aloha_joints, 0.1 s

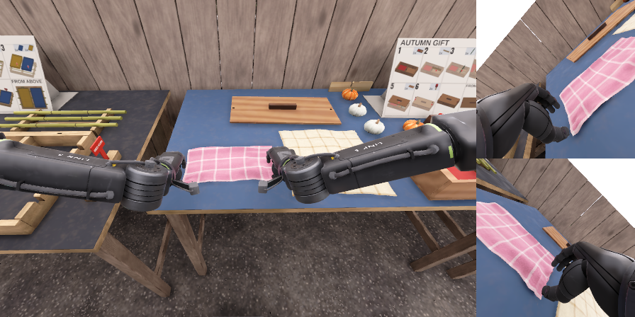R joints 109 38 -127 130 23 -67 110, 504 -98 60, 32 3 -95, 94 12 32, 36, tips 12 15 104, 18 64 105, 3 64 105, -11 65 102, -23 66 92. L joints 108 49 -125 137 27 -76 108, 479 158 66, 28 2 -96, -96 -5 -28, 35, tips 13 -16 104, 18 -63 106, 3 -63 105, -10 -64 102, -23 -65 92. Torso joints 612. Base. Head 0 46. Camera 134 0 483, 69 0 -72, 0 -100 0
[1.887, 0.857, -2.175, 2.388, 0.467, -1.327, 1.879, 0.43, 0.013, -0.016, 0.104, 0.018, -0.063, 0.106, 0.003, -0.063, 0.105, -0.010, -0.064, 0.102, -0.023, -0.065, 0.092, 1.905, 0.668, -2.220, 2.268, 0.407, -1.178, 1.914, 0.45, 0.012, 0.015, 0.104, 0.018, 0.064, 0.105, 0.003, 0.064, 0.105, -0.011, 0.065, 0.102, -0.023, 0.066, 0.092, 0.612, 0.000, 0.000, 0.000, 0.000, 0.800]

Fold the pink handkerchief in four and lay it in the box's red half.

[1.995, 0.919, -2.161, 2.407, 0.619, -1.274, 1.778, 0.48, 0.013, -0.014, 0.104, 0.018, -0.065, 0.106, 0.003, -0.064, 0.105, -0.010, -0.065, 0.102, -0.023, -0.066, 0.092, 2.002, 0.725, -2.218, 2.244, 0.528, -0.969, 1.720, 0.53, 0.013, 0.012, 0.104, 0.018, 0.067, 0.105, 0.003, 0.067, 0.105, -0.011, 0.068, 0.102, -0.023, 0.069, 0.092, 0.611, 0.000, 0.000, 0.000, 0.000, 0.800]
